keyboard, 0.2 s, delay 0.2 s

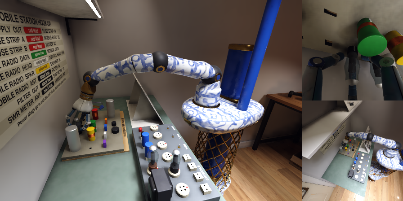R -359 430 646, -32 92 -20, 10 -18 -98, 45, tips 0 -30 147, 26 15 147, -27 15 146. Base. Camera 497, 1 40 92, 100 -3 0

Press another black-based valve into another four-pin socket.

> x10 thumb 0 6 0 index -4 -3 0 middle 3 -2 0
